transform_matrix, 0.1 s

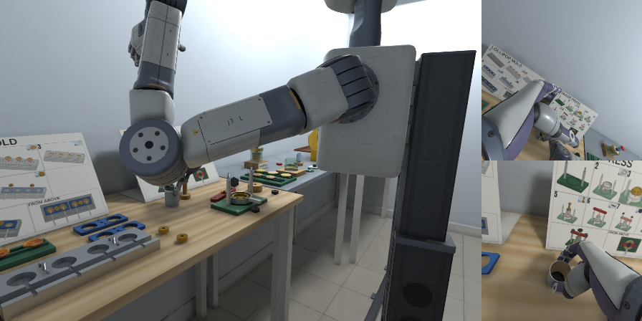R 653 -10 61, 20 37 -91, 87 -49 0, 43, tips 15 17 124, 24 75 125, 6 76 125, -10 40 63, -21 39 56. L 553 138 509, 24 -91 -34, -95 -29 9, 96, tips 15 12 123, 21 -106 124, 4 -106 125, -13 -107 122, -28 -104 102. Base. Camera 2 779 368, 42 -89 -19, -90 -43 1
right matrix: 0.446 0.872 0.203 0.653 0.790 -0.490 0.370 -0.010 0.422 -0.005 -0.907 0.061; gripper: 0.043; thumb: 0.015 0.017 0.124; index: 0.024 0.075 0.125; middle: 0.006 0.076 0.125; ring: -0.010 0.040 0.063; little: -0.021 0.039 0.056
left matrix: 0.183 -0.952 0.244 0.553 -0.299 -0.290 -0.909 0.138 0.936 0.094 -0.338 0.509; gripper: 0.096; thumb: 0.015 0.012 0.123; index: 0.021 -0.106 0.124; middle: 0.004 -0.106 0.125; ring: -0.013 -0.107 0.122; little: -0.028 -0.104 0.102
base: 0.000 0.000 0.000

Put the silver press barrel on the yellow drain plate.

right matrix: 0.404 0.896 0.183 0.640 0.812 -0.443 0.380 -0.019 0.422 -0.005 -0.907 0.088; gripper: 0.029; thumb: 0.017 0.037 0.120; index: 0.023 0.063 0.123; middle: 0.006 0.065 0.122; ring: -0.010 0.040 0.061; little: -0.020 0.040 0.054
left matrix: 0.183 -0.952 0.243 0.553 -0.299 -0.290 -0.909 0.138 0.936 0.094 -0.338 0.509
